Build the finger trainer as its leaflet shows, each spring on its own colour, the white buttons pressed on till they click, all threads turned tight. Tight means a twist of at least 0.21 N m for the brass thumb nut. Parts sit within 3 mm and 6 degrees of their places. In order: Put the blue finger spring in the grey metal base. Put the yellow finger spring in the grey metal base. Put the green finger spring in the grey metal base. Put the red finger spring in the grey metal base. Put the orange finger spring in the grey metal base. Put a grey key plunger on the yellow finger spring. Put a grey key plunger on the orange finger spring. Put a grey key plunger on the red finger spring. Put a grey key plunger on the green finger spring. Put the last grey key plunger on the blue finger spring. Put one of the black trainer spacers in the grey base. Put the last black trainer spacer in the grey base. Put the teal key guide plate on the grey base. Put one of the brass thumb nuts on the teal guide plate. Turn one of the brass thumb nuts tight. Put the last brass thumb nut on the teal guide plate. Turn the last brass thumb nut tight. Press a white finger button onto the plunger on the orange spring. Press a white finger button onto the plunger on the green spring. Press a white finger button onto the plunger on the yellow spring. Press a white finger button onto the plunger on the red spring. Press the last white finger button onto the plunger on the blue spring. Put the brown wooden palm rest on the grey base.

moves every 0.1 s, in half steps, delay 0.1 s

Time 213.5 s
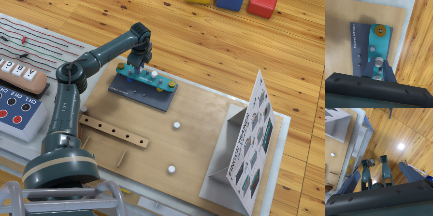C560 R544727262500600500531500405110e554682188 L497784452500600500547500588024e447723397

hold
L500498500
L500502500500500500511
hold
hold
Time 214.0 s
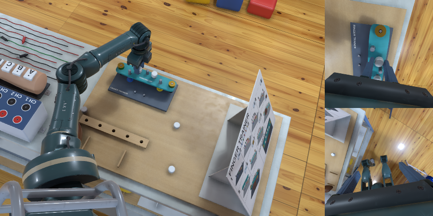C560 R544727262500600500531500405110e554682188 L497784452500600500547500588032e447723397

hold
L500498500
L500484498
L504468491500500500505
L514462462
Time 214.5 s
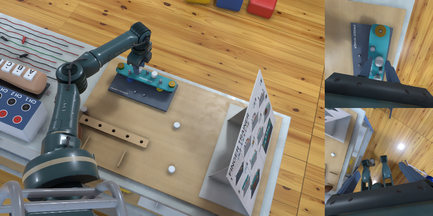C560 R544727262500600500531500405110e554682188 L498783452500600500547500588035e446722397

L524466431
L528486412
L532508404
L534518401
